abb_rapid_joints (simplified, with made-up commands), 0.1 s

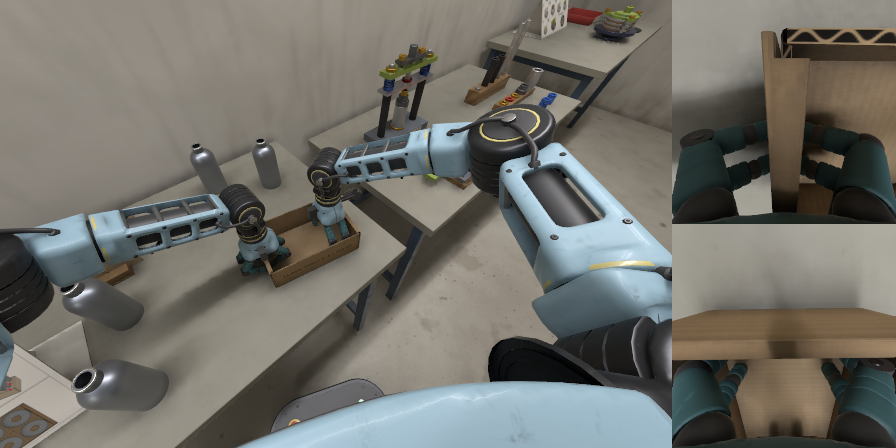R joints 93 24 -117 81 -83 64 42, 514 -117 16, 0 1 -100, -98 -21 0, 87, tips 18 -52 131, 19 52 131, -19 52 132, -19 -51 131. L joints 83 21 -107 85 -95 70 -12, 474 59 0, 0 -1 -100, 22 -98 0, 2, tips 19 9 107, 19 -10 108, -19 -10 108, -19 9 108. Torso joints 657. Base. Camera 123 -21 570, 59 -18 -79, -28 -96 0
T_ROB_R: MoveAbsJ [92.7,24.4,-117.4,80.9,-82.5,64.3,41.9], v10, fine, tool0;
T_ROB_R: g_MoveTo 87.2;
T_ROB_R: Set_thumb [18.3,-51.8,130.7];
T_ROB_R: Set_index [18.6,51.6,131.1];
T_ROB_R: Set_middle [-18.6,51.6,131.5];
T_ROB_R: Set_ring [-18.6,-50.9,131.4];
T_ROB_L: MoveAbsJ [83.3,20.9,-107.0,85.2,-94.6,70.0,-11.6], v10, fine, tool0;
T_ROB_L: g_MoveTo 2.4;
T_ROB_L: Set_thumb [18.6,8.8,106.8];
T_ROB_L: Set_index [18.6,-9.8,107.7];
T_ROB_L: Set_middle [-18.6,-9.8,107.7];
T_ROB_L: Set_ring [-18.6,8.8,107.8];
Set_torso [656.6];
Set_base [0.0,0.0,0.0];

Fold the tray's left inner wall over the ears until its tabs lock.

T_ROB_R: MoveAbsJ [91.6,23.9,-118.1,80.1,-83.3,63.3,42.0], v50, fine, tool0;
T_ROB_R: g_MoveTo 84.5;
T_ROB_R: Set_thumb [18.3,-51.9,130.3];
T_ROB_R: Set_index [18.6,49.2,131.3];
T_ROB_R: Set_middle [-18.6,55.6,131.8];
T_ROB_R: Set_ring [-18.6,-50.9,132.1];
T_ROB_L: MoveAbsJ [82.3,20.1,-107.3,83.5,-94.9,69.4,-12.3], v80, fine, tool0;
T_ROB_L: g_MoveTo 0.0;
T_ROB_L: Set_thumb [18.6,-2.2,96.7];
T_ROB_L: Set_index [18.6,9.2,89.2];
T_ROB_L: Set_middle [-18.6,9.3,89.3];
T_ROB_L: Set_ring [-18.6,-9.2,89.8];
Set_torso [655.7];
